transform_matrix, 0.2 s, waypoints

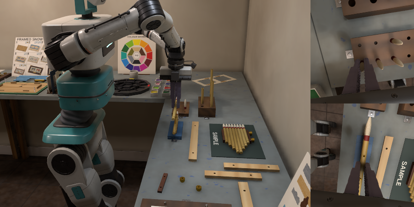R 410 34 130, -1 0 -100, 100 -4 -1, 11. L 410 339 34, 0 0 -100, -4 -100 0, 10. Base. Camera 447 -1201 628, -9 92 -37, 100 9 -3
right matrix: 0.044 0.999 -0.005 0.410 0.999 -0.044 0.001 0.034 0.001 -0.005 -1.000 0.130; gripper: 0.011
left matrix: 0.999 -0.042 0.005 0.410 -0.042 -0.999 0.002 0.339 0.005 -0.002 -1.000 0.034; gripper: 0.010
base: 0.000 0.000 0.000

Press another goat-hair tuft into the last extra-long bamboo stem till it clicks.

right matrix: 0.042 0.999 0.001 0.410 0.999 -0.042 0.001 0.034 0.001 0.000 -1.000 0.114; gripper: 0.000
left matrix: 0.999 -0.042 0.005 0.410 -0.042 -0.999 0.002 0.339 0.004 -0.002 -1.000 0.041; gripper: 0.000
base: 0.000 0.000 -0.001
